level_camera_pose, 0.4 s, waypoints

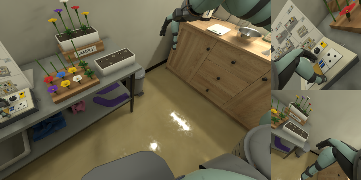R 134 226 411, 0 100 0, -30 0 95, 81, tips 13 -10 103, 18 89 104, 3 90 105. L -579 498 237, -1 100 1, 61 1 -79, 54, tips 12 -6 104, 17 -73 106, 3 -72 105. Base. Camera 552, 3 80 60, 100 -4 0
R533557353500600500470500595081t500500500i500500500m500500500 L355625309499600501561501421054t500500500i500500500m500500500 B500500500

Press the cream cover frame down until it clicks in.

R533556353500600500470500595081 L355625309500600500561500421055t502502501i501499500m501498501
